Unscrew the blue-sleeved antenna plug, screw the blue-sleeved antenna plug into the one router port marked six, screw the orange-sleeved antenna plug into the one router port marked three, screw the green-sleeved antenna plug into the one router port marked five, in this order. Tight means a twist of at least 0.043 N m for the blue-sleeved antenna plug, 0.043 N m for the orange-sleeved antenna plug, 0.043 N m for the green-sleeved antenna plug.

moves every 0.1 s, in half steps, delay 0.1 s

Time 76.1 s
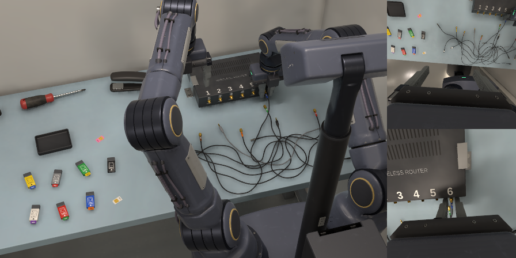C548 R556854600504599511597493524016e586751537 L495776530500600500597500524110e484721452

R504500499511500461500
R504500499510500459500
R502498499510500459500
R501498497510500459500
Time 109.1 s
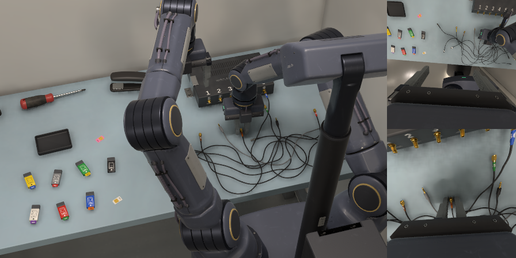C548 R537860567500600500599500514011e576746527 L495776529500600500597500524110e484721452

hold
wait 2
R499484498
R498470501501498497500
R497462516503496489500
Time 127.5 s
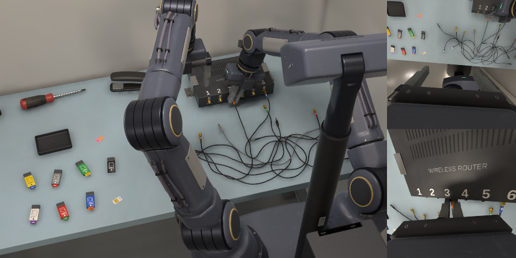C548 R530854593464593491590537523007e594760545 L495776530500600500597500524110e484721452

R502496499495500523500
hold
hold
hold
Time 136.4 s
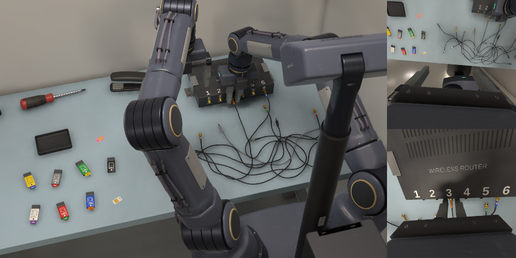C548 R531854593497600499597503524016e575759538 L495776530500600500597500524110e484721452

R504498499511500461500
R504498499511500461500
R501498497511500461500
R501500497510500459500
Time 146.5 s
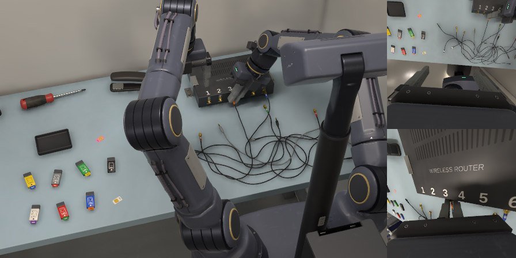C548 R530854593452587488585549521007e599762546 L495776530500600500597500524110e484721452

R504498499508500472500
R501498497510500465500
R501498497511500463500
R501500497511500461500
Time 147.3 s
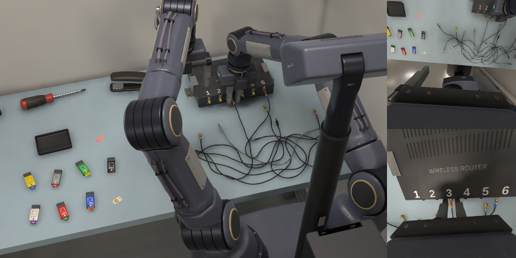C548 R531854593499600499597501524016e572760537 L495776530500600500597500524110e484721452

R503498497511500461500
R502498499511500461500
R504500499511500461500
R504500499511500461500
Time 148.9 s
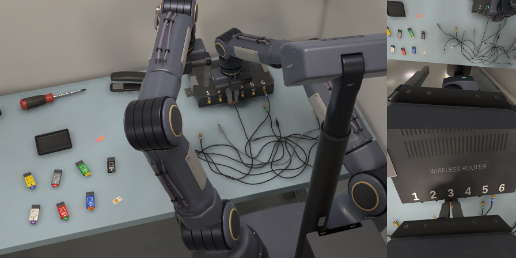C548 R531854593499600500597501524007e575759538 L495776530500600500597500524110e484721452

R501498497491500538500
R501498497491500538500
R501498497491500538500
R501498497489500539500
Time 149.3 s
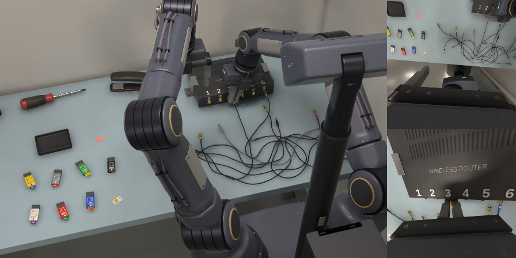C548 R530854593471596493593529523007e590759543 L495776530500600500597500524110e484721452

R501498497491500537500
R501498497494500521500
hold
hold
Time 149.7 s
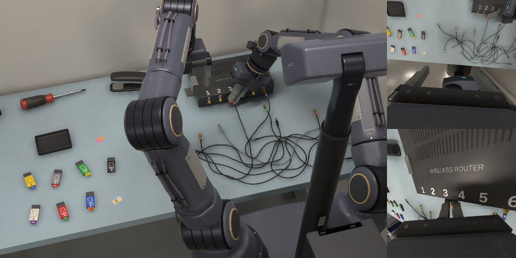C548 R530854593452587488584550521007e599762546 L495776530500600500597500524110e484721452

R501498497500498500500
R501498497500498500510
R501498497500500500509
R503498497501500496500
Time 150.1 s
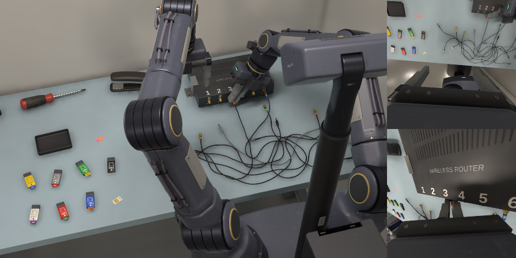C548 R530854593452587488584549521007e599762546 L495776530500600500597500524110e484721452

R503500497503500484500
R503500497508500472500
R502498499510500465500
R502498499511500461500
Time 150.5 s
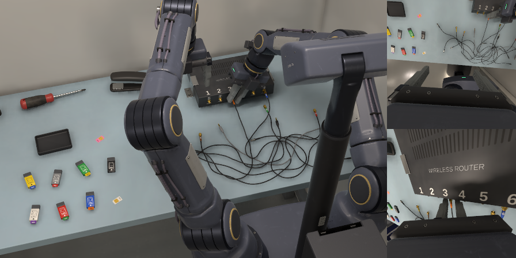C548 R531854593464593491590537523016e591759543 L495776530500600500597500524110e484721452

R502498499510500459500
R501498497511500461500
R502498499511500461500
R504500499511500461500
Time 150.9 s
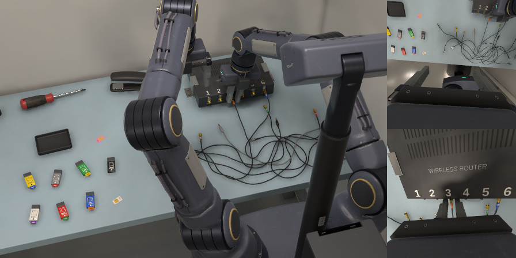C548 R531854593491600498597509524016e576759538 L495776530500600500597500524110e484721452

R502500499510500459500
R504498499510500459500
R504498499511500461500
R504498499511500461500
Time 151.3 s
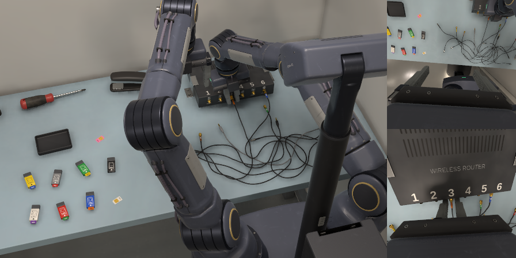C548 R531854593520598505595479524016e562765533 L495776530500600500597500524110e484721452

R503500497511500461500
R501500497509500463484
R502498499506500473500
R504498499503500489500
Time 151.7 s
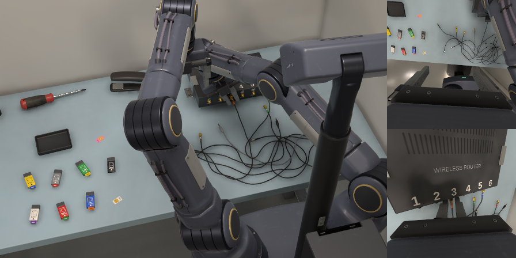C548 R531854593545588511586453521016e552776530 L495776530500600500597500524110e484721452

R504498499497500511500
R501500497493500530500
R501498497489500539500
R501498497490500541500
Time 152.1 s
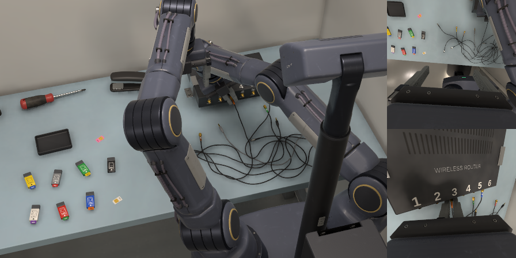C548 R531854593535593509590463523007e558768532 L495776529500600500597500524110e484720452

R501498497489500539500
R501498497490500541500
R501498497489500539500
R501498497489500539500
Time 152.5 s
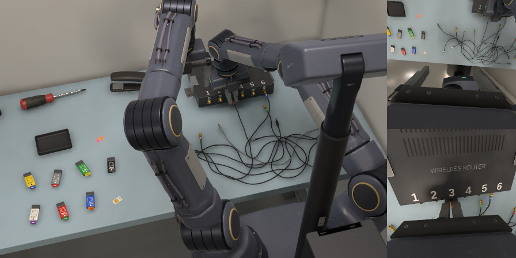C548 R531854593506600502597493524007e572760537 L495776530500600500597500524110e484721452

R501498497491500538500
R501498497491500538500
R501498497489500539500
R502498499489500539500
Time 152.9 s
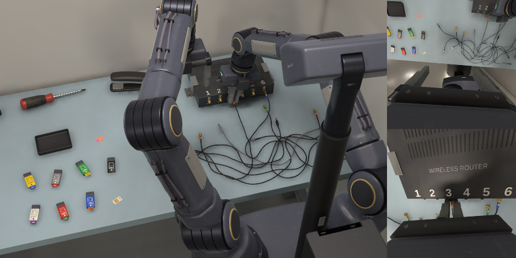C548 R530854593478597495595522524007e586758542 L495776530500600500597500524110e484721452

R502498499489500539500
R502496499492500534500
R502496499495500523500
hold
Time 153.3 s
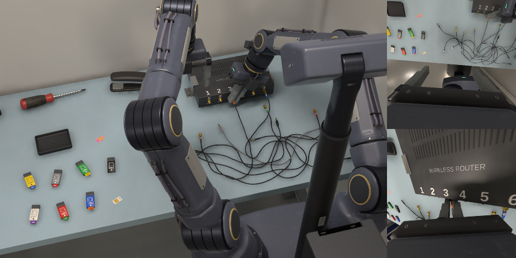C548 R530854593453588488585548521007e599762546 L495776530500600500597500524110e484721452

hold
hold
R502498499499500498510
R502498499501500496509
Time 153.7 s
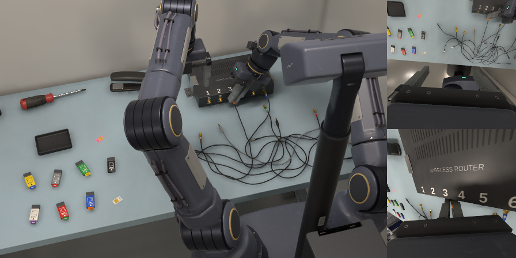C548 R530854593452587488584549521007e599762546 L495776530500600500597500524110e484721452

R502498499503500484500
R504498499508500472500
R501500497510500465500
R501500497511500463500
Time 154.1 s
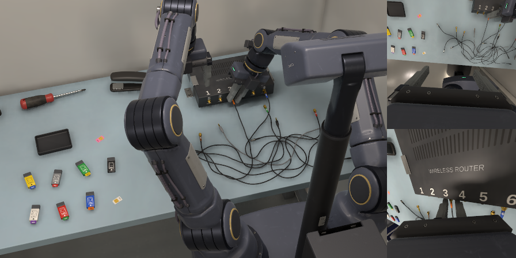C548 R531854593464593491590537523016e590759543 L495776530500600500597500524110e484720452

R501500497511500461500
R502498499510500459500
R502498499511500461500
R504498499511500461500
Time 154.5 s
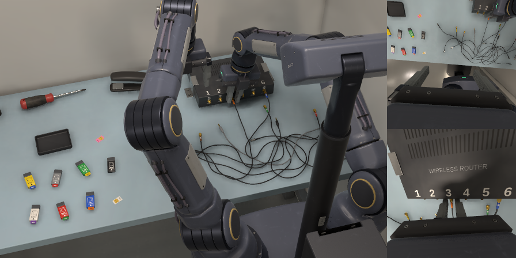C548 R531854593492600498597508524016e575759538 L495776530500600500597500524110e484721452

R503500497509500462500
R503500497509500462500
R504500499511500461500
R504498499510500459500
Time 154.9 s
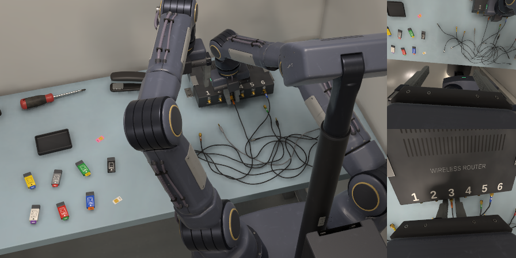C548 R531854593519598505595480524016e562765533 L495776530500600500597500524110e484721452

R504498499511500461500
R501498497509500463484
R501498497506500473500
R504500499503500489500
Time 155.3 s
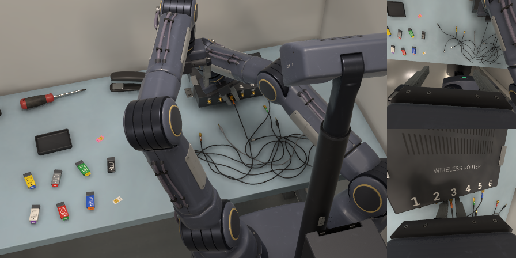C548 R531854593545589511586454522014e552776530 L495776530500600500597500524110e484721452

R502500499498500513500
R502500499493500530500
R502500499491500538500
R502500499490500541500
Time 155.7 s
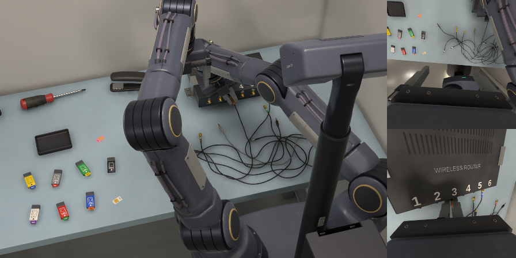C548 R531854593536593509590463523007e558768532 L495776529500600500597500524110e484720452

R502500499490500541500
R502500499491500538500
R502500499491500538500
R502500499491500538500
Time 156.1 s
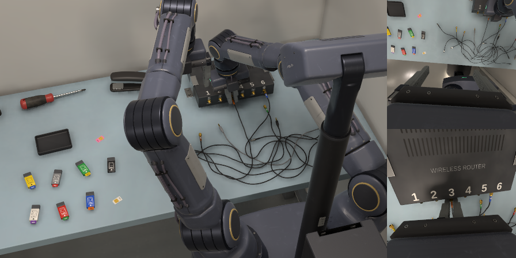C548 R531854593507600502597493524007e571760536 L495776530500600500597500524110e484721452

R500500500489500539500
R500500500491500538500
R500498500491500538500
R502498499491500538500
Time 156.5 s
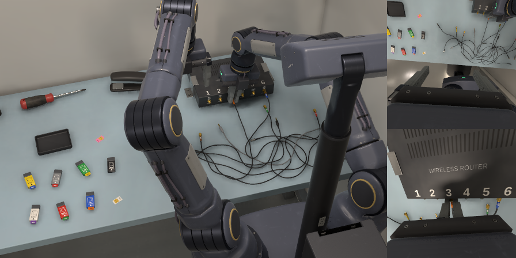C548 R531854593478597495595522524007e586758542 L495776530500600500597500524110e484721452

R502498499489500539500
R502498499491500538500
R502498499495500525500
hold
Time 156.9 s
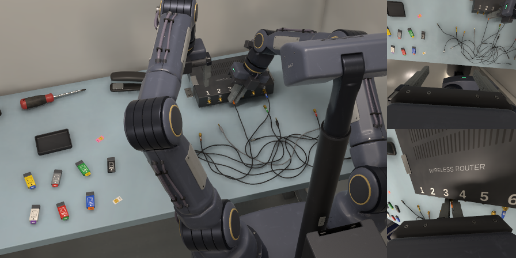C548 R530854593453587488585549521007e599762546 L495776530500600500597500524110e484721452

hold
R502498499
R502498499500500500510
R502498499500500500509
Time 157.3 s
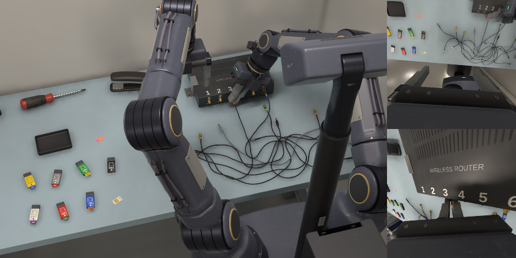C548 R530854593452587488584549521007e599762546 L495776530500600500597500524110e484721452

R502500499501500496500
R502500499505500484500
R499500496508500472500
R501498497510500465500
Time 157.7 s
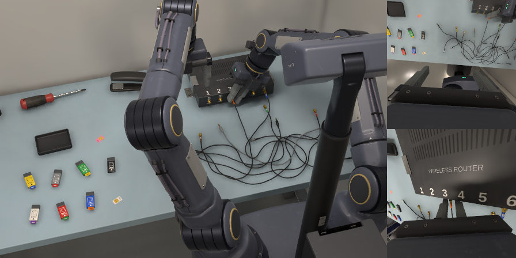C548 R530854593461592490589540522016e594760545 L495776530500600500597500524110e484721452

R501498497509500462500
R502498499510500459500
R502500499511500461500
R504500499511500461500
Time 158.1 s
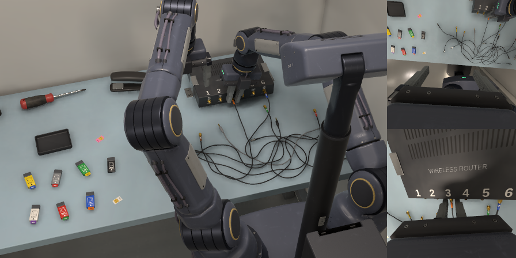C548 R531854593488599497596513524016e579758539 L495776530500600500597500524110e484721452

R504498499510500459500
R503498497510500459500
R501498497511500461500
R504500499511500461500
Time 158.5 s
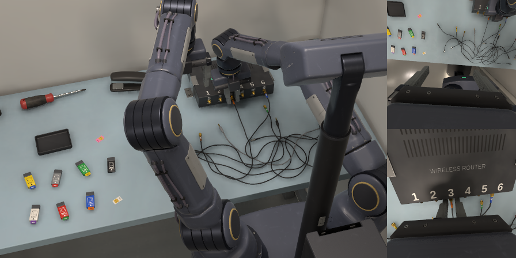C548 R531854593517599504596483524016e565763534 L495776530500600500597500524110e484721452

R504500499511500461500
R504500499511500461500
R501498497509500463484
R501498497506500473500
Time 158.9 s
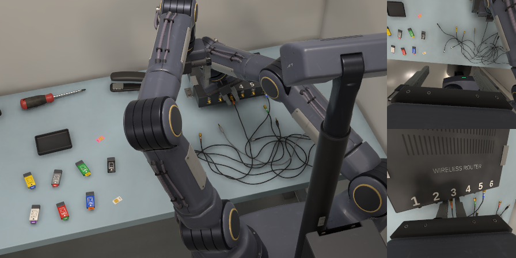C548 R531854593543590511587456522016e553773530 L495776530500600500597500524110e484721452

R504498499
R504498499497500511500
R502500499493500530500
R501498497490500541500
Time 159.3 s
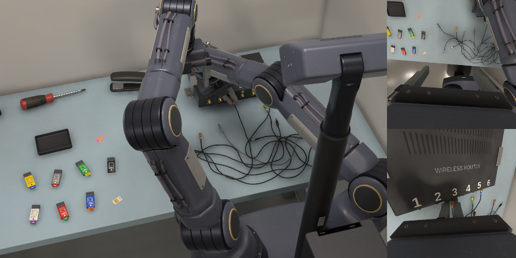C548 R531854593539591510589460522007e555771531 L495776529500600500597500524110e484720452

R501498497490500541500
R501498497490500541500
R501498497489500539500
R501498497489500539500
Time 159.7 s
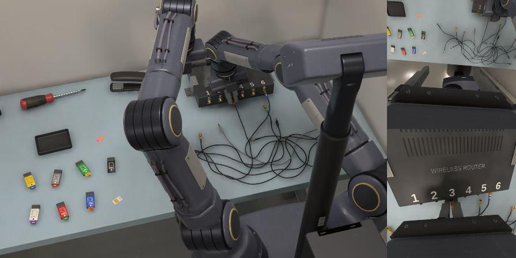C548 R531854593510599502596489524007e568761535 L495776530500600500597500524110e484721452

R501498497491500538500
R501498497490500541500
R501498497489500539500
R501498497489500539500
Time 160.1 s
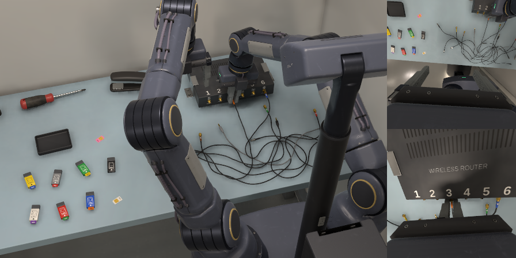C548 R531854593481598495595519524007e583758540 L495776530500600500597500524110e484721452

R502498499491500538500
R502496499491500538500
R502496499491500537500
R502496499495500523500
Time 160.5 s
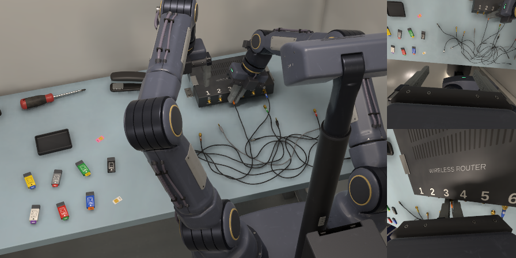C548 R530854593455589489586546521007e597761546 L495776530500600500597500524110e484721452

R502496499499500509500
hold
hold
R502498499499500498510
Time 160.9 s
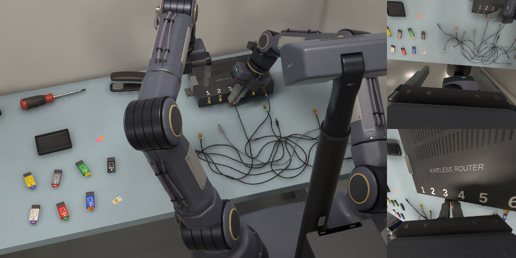C548 R530854593452587488584549521007e599762546 L495776530500600500597500524110e484721452

R502498499501500496509
R504498499505500484500
R504498499508500472500
R501498496510498465500
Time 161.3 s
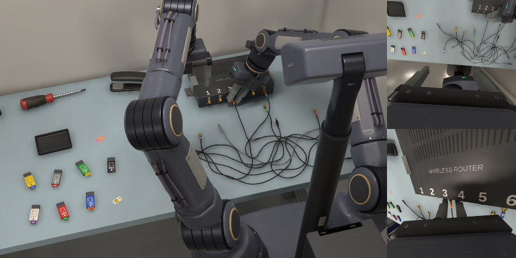C548 R531854593462592491589540522017e594759544 L495776530500600500597500524110e484720452

R501500497509500462500
R502500499510500459500
R502500499510500459500
R501498497510500459500
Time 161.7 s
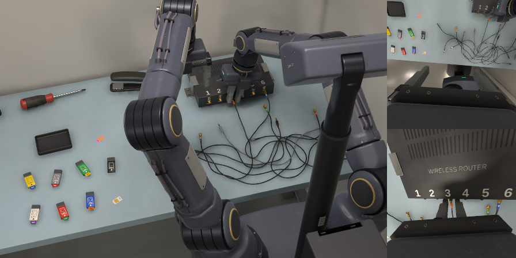C548 R531854593489599497596512524016e579758539 L495776530500600500597500524110e484721452

R503498497511500461500
R504500499511500461500
R504500499511500461500
R501500497510500459500
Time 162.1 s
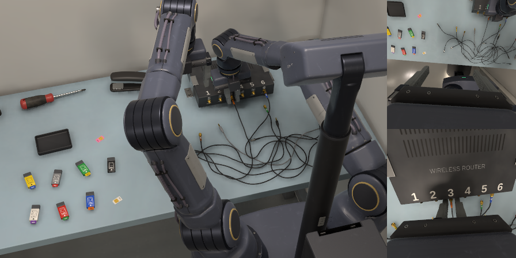C548 R531854593517598504595482524016e565763534 L495776530500600500597500524110e484721452

R502498499510500459500
R504498499510500459500
R504498499509500463500
R503500497507500477500
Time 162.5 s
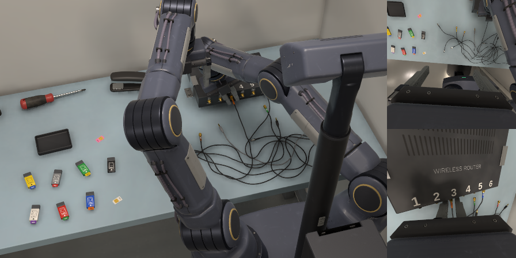C548 R531854593544589511586454522016e553774530 L495776530500600500597500524110e484721452

hold
hold
R501498497500498500484
hold
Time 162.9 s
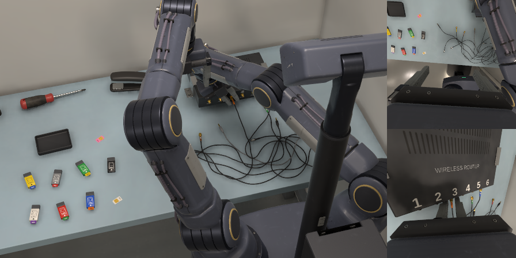C548 R531854593548587512584451521016e551776530 L495776530500600500597500524110e484721452

hold
hold
hold
hold
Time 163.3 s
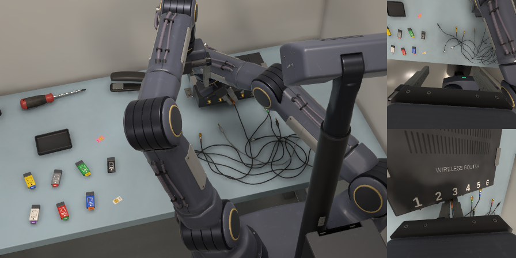C548 R531854593548587512584451521007e551776530 L495776530500600500597500524110e484721452

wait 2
R502500499497500516500
R502500499493500530500
R502500499489500539500
R502500499489500539500
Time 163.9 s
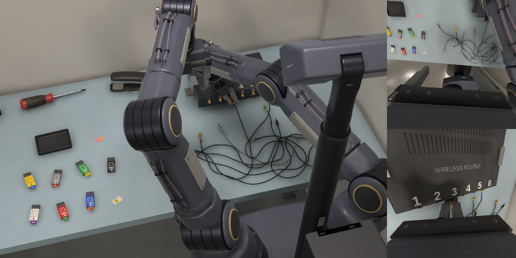C548 R531854593535593509590463523007e558768532 L495776529500600500597500524110e484720452

R502500499491500538500
R502500499491500538500
R500500500491500537500
R500500500491500537500
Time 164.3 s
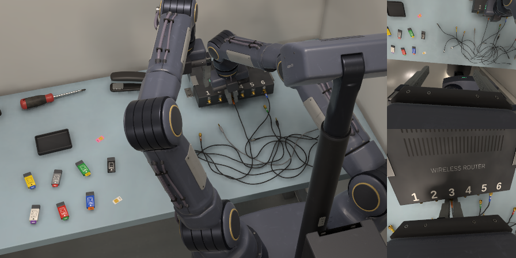C548 R531854593508600502597492524007e570760536 L495776529500600500597500524110e484721452

R500498500491500532500
R500498500492500528500
R500498500493500525500
R500498500495500525500
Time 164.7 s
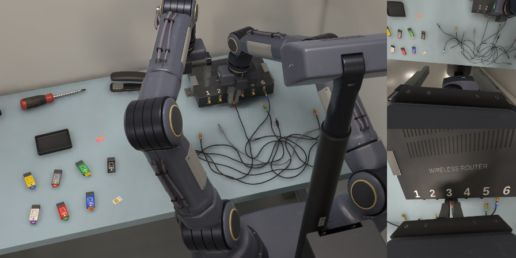C548 R531854593486599496596514524007e581758540 L495776530500600500597500524110e484721452

R500498500495500525500
R500498500495500525500
R500498500493500525500
R500498500494502527500
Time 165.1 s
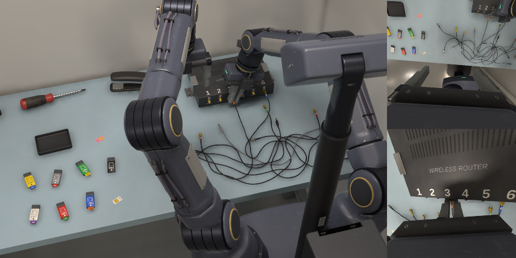C548 R530854593469595492592532523008e590759543 L495776530500600500597500524110e484721452

R502498499493502525500
R502496499495500523500
R502498499496500514500
R502498499500500506500
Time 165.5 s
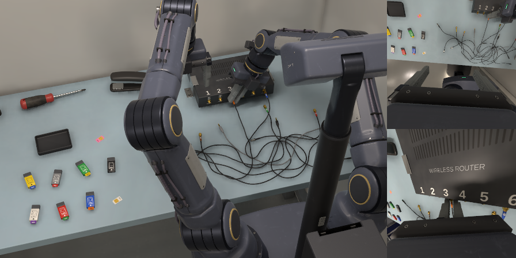C548 R530854593454588488585548521008e598762546 L495776530500600500597500524110e484721452

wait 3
R502498499500500500510
R502498499500500500508
hold
hold
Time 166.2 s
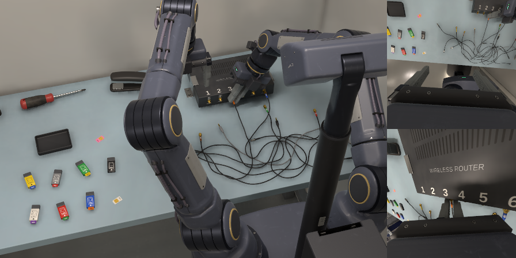C548 R530854593453587488585549521008e599762546 L495776530500600500597500524110e484721452

hold
hold
R501496497
R506488498
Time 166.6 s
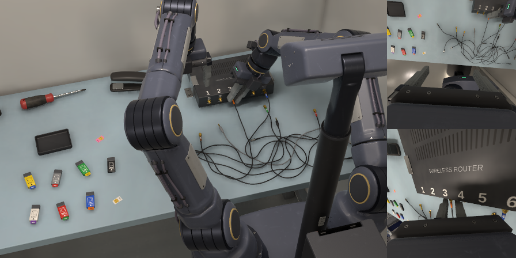C548 R530854593453587488585549521016e599762546 L495776530500600500597500524110e484721452

R515476500
R529466497502498493500
R537464492505498484500
R541474485507496475500
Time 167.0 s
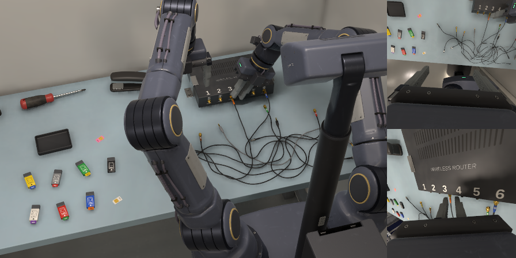C548 R535848593457590489587544523016e600756543 L495776530500600500597500524110e484721452

R542486480509494470500
R543496478511494467500
R543500478510496465500
R543504478508496466500
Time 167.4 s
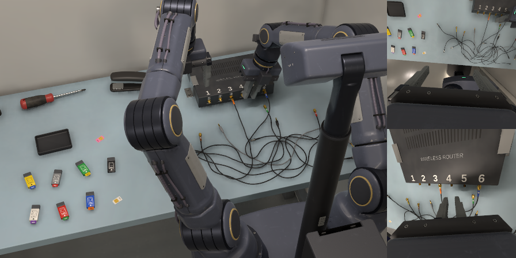C548 R544846589479598494593522528016e595748537 L495776530500600500597500524110e484721452

R541504479509494468500
R536504480509494474500
R525502486507496481500
R515502493503498489500
